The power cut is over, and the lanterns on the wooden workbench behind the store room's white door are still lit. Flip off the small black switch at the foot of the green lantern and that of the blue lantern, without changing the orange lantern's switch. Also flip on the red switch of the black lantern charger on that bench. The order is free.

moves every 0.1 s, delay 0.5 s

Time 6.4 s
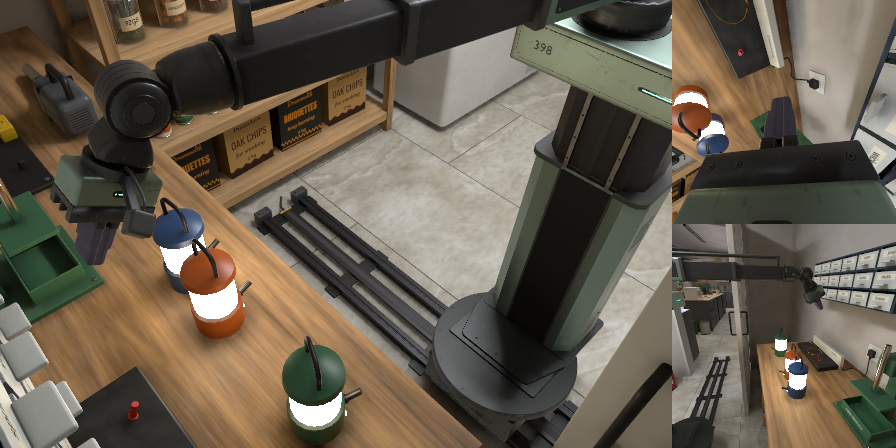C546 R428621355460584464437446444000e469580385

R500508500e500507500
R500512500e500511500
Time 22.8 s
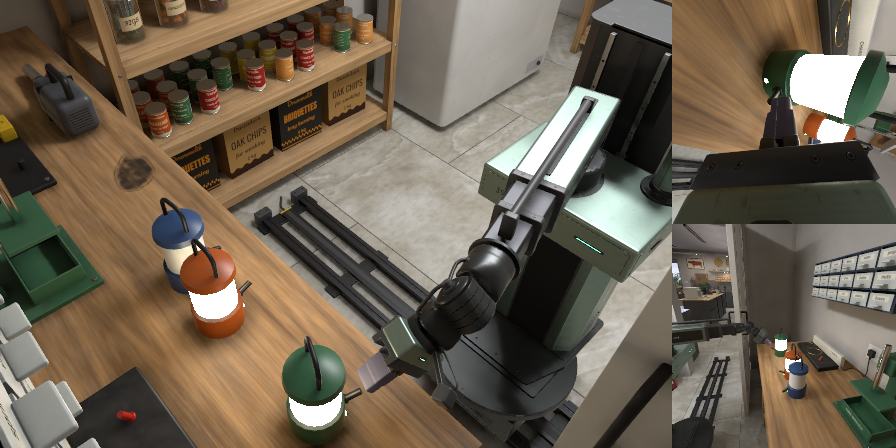C546 R510693355426561471443421477000e560664389

R494513498503499491500
R500513500503500490500
R503513501504500490500
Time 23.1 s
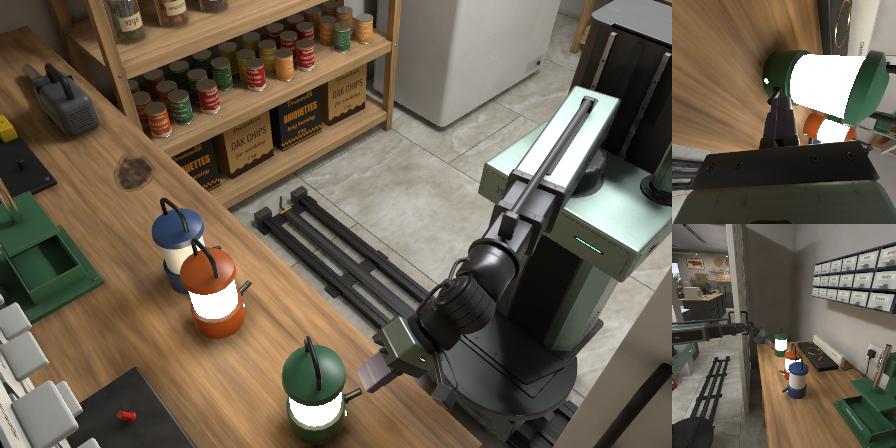C546 R510694355427561471443421477000e560664389

R503513501504500490500
R502508500503500493500
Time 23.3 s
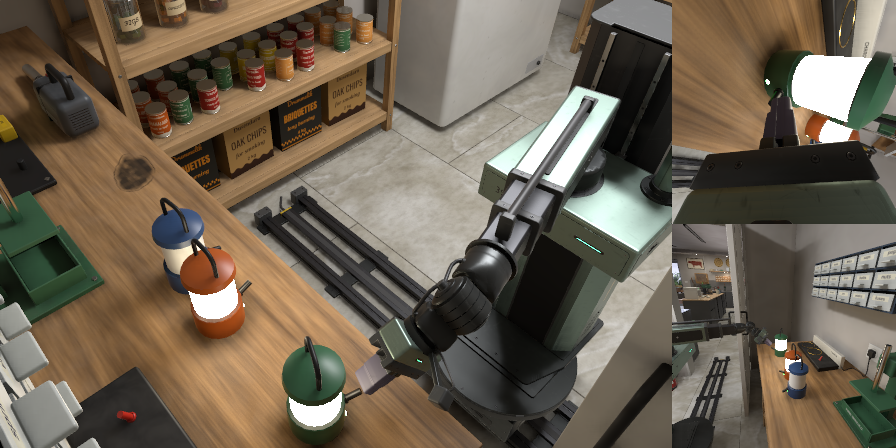C546 R508695354429564471440424476000e558664389

hold
hold
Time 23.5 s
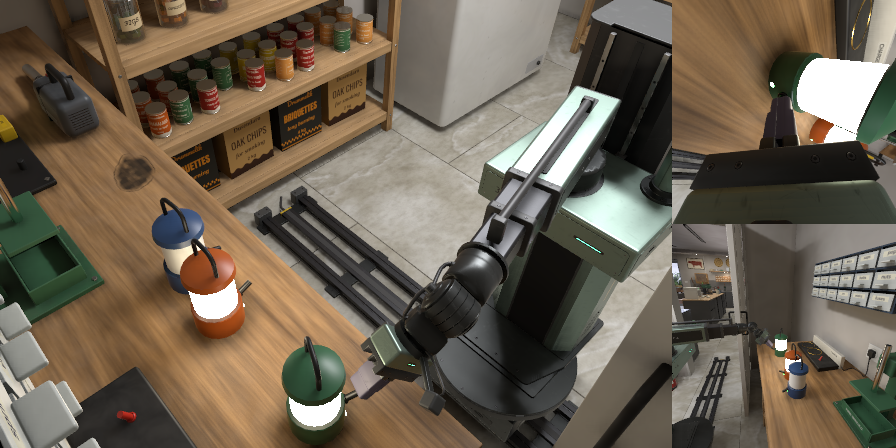C546 R508698354434570473435429474000e555664387

hold
R502497501499500503500
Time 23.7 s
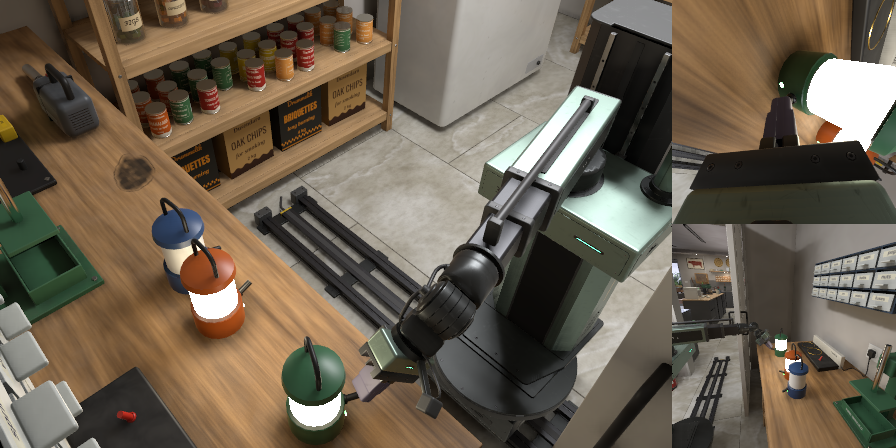C546 R508701354440576475430435471000e553664386

R506493502497500506540
R509488504496500510540
